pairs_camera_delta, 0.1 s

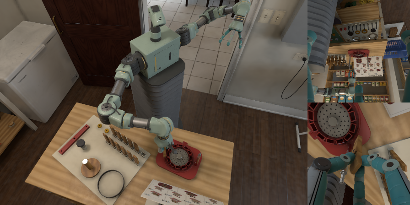R 55 251 1119, 5 59 81, -100 9 -1, 5, tips 0 -15 147, 6 5 144, -7 5 144. L 527 -409 1395, -25 89 38, 97 20 17, 142, tips 0 82 147, 71 -41 147, -71 -41 147. Base. Camera 1279, -4 -58 -81

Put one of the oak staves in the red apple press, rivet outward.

R: position x=+89 y=+21 z=-2 rotation rx=+1.1 ry=+16.8 rz=+21.8 grip=-5 thumb thumb_x=+0 thumb_y=+18 thumb_z=-10 index index_x=-4 index_y=-14 index_z=-6 middle middle_x=+2 middle_y=-12 middle_z=-4 | L: position x=-1 y=-1 z=+0 rotation rx=+0.0 ry=+0.0 rz=+0.0 | base forward=+0 left=+0 turn_left=+0.0
